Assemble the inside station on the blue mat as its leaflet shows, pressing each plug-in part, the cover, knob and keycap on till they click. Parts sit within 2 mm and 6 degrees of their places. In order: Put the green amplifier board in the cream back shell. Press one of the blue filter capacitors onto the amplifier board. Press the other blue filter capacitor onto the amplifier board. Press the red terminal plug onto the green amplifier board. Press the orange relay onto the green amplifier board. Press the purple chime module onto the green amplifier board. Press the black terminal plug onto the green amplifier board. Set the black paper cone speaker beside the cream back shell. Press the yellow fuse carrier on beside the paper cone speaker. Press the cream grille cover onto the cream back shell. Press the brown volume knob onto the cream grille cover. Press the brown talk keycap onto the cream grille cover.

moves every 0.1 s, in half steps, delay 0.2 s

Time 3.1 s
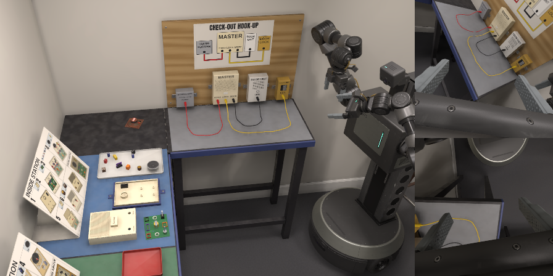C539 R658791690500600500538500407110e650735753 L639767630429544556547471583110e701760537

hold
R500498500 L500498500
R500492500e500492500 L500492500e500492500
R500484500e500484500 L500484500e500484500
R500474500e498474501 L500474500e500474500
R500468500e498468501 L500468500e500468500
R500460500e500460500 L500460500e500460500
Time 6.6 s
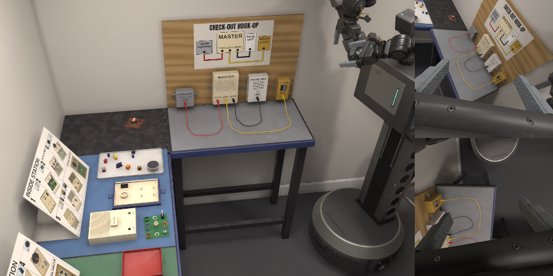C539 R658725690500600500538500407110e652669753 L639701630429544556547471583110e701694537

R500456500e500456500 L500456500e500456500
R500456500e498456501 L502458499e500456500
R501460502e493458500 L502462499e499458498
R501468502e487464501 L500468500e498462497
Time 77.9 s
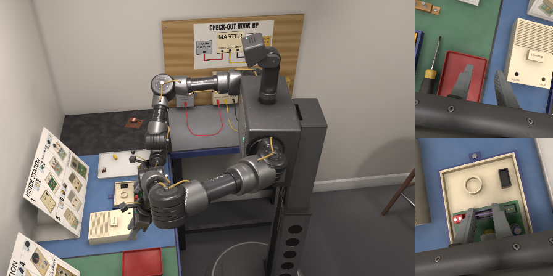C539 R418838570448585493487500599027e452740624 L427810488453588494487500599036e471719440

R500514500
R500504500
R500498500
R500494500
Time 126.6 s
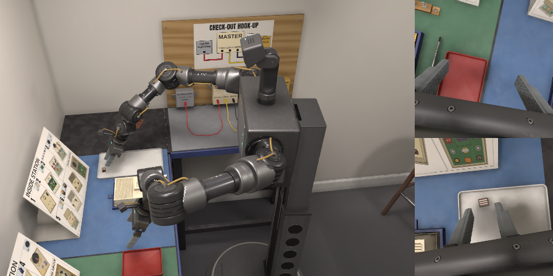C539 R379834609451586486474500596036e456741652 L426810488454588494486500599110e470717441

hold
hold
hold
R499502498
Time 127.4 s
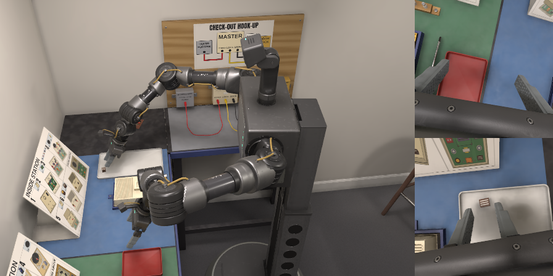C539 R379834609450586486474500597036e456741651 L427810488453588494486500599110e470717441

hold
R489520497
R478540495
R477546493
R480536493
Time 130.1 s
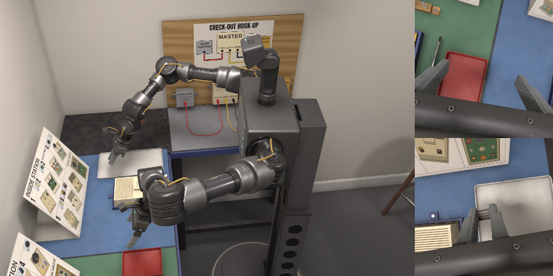C539 R391825600449585489478500598019e456733653 L426810488453588494486500599110e471718441

R600502456500506500500e493492476
R601504458500506500500
R601502458502506499500
R599504459502506499500
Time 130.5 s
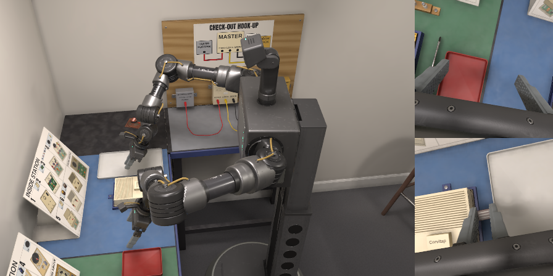C539 R411825592449585491482500598019e455731650 L426810488453588494486500599110e470717441

R585512463502506499500
R569522470e489514439
R539518484
R516508495500502500500
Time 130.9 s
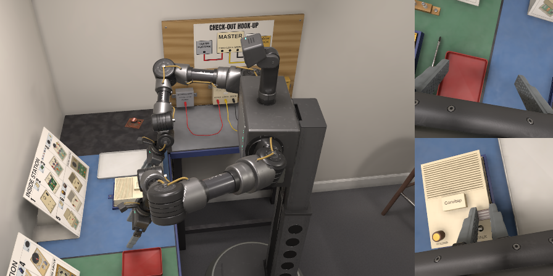C539 R430826584449586493486500599019e452733638 L426810488453588494486500599110e470717441

hold
hold
hold
hold
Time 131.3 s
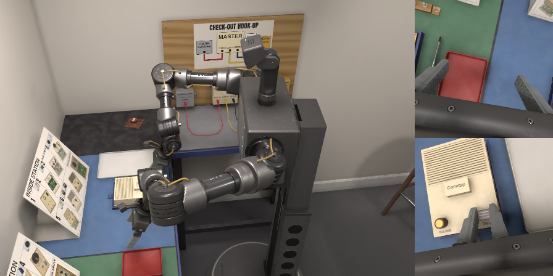C539 R433828583449586493487500599019e452733636 L426810488453588494486500599110e470717441

hold
R502500499
hold
hold
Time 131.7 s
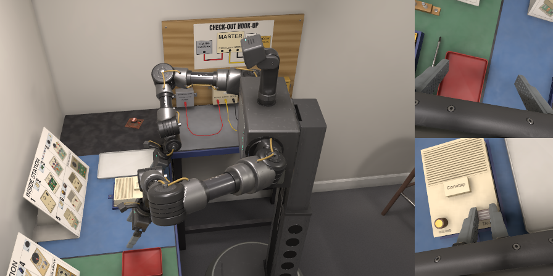C539 R433828583449586493487500599019e452733636 L426810488453588494486500599110e470717441

hold
R500504500
R498508501
R498512501
R500512500499500498500
R502514499
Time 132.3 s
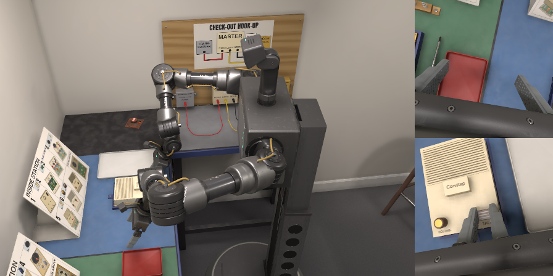C539 R433829583449586494487500599019e452734636 L426810488453588494486500599110e470717441

R500512500
hold
hold
hold
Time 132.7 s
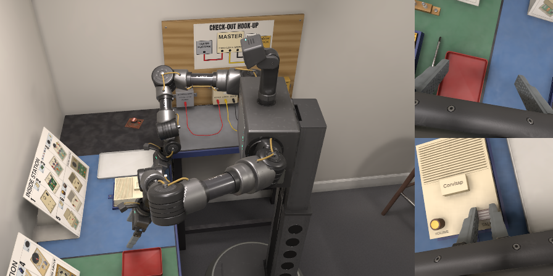C539 R433832583449586493487500599019e452737637 L426810488453588494486500599110e470717441

hold
R500508500
R500516500
R500520500
R500522500
R500524500
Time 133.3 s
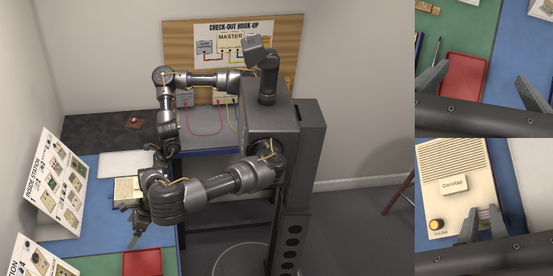C539 R433832583448585493487500599019e452737637 L427810488453588494486500599110e470717441

R500522500
R500514500
R500504500
R500498500
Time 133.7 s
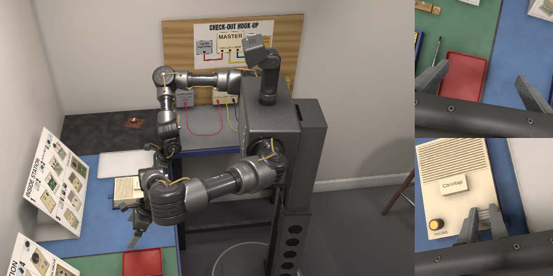C539 R433832583448585493487500599019e452737637 L427810488453588494486500599110e470718441

R500494500
R500492500
hold
hold
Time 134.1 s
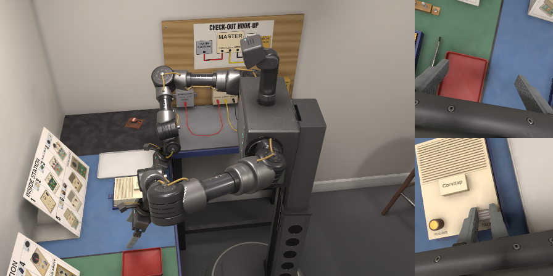C539 R433832583449586493487500599019e452737637 L426810488454588494486500599110e471717441

hold
R502500499
R502504499501500502510
R502504499501500502508
hold
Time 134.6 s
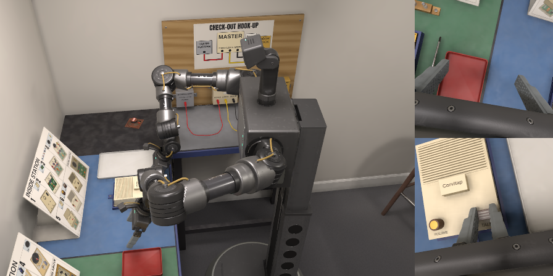C539 R433831583450586493487500599019e452737636 L426810488453588494486500599110e471717441

hold
R501494502
R501460502
R499424505e504430507
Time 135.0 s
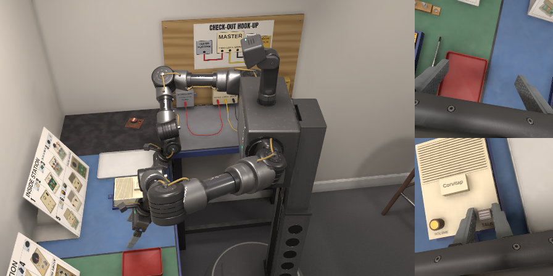C539 R433832583449586494487500599027e452737636 L426810488453588494486500599110e470717441

R496414524499498498500
R491428547500498496540
R489438563501498495540
R486440567501496495540
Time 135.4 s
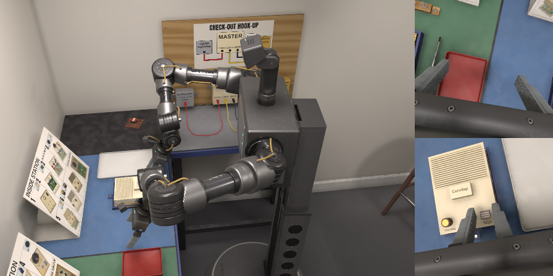C539 R433818586450586493487500599027e454724643 L426810488453588494486500599110e470718441

R485440565501496495540
R488444558501498495540
R494462536500498496540
R498486513501500497537
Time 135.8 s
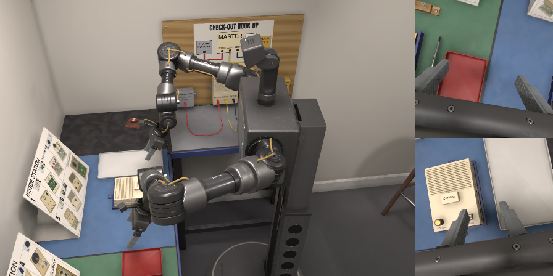C539 R430806599453588492484500599066e460715659 L426810488453588494486500599110e470717441

hold
hold
hold
hold
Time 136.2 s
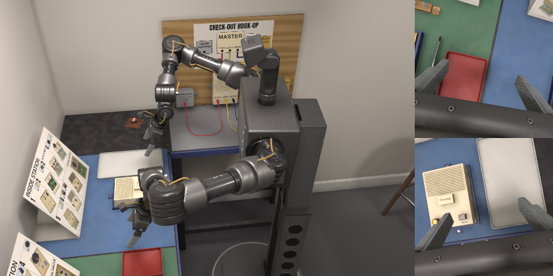C539 R430803602455589493484500599110e461713661 L427810488453588494486500599110e471717441

hold
hold
R500500500
hold
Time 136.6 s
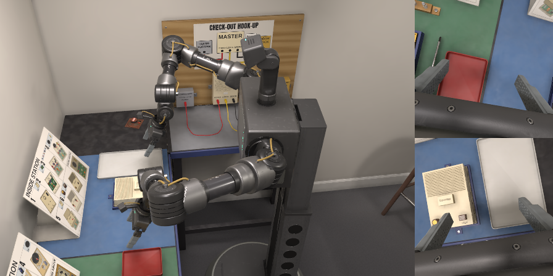C539 R429803602454589493484500599110e461713661 L427810488453588494486500599110e471717441

hold
hold
hold
hold
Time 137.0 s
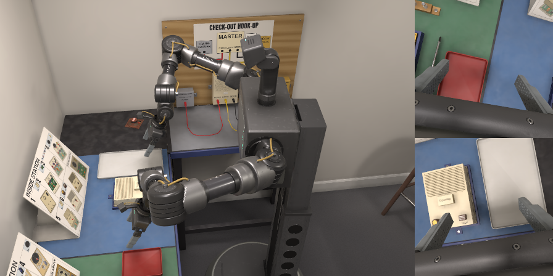C539 R429803602455589493484500599110e461713661 L426810488453588494486500599110e470717441

hold
hold
hold
hold
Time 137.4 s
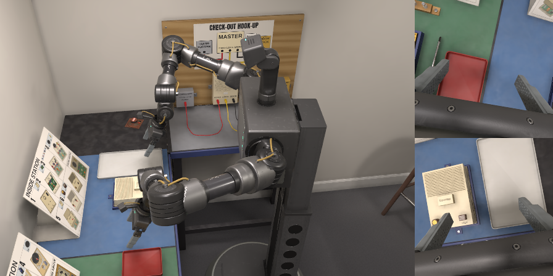C539 R429803602455589493484500599110e461713661 L426810488453588494486500599110e470717441

hold
hold
hold
hold
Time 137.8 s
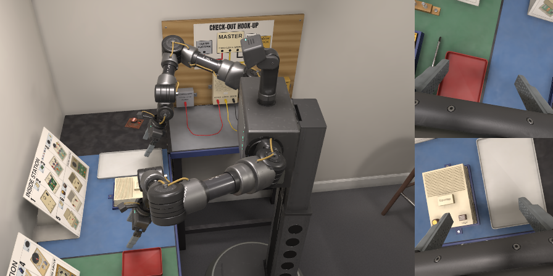C539 R429803602455589493484500599110e461713661 L426810488453588494486500599110e470717441

done
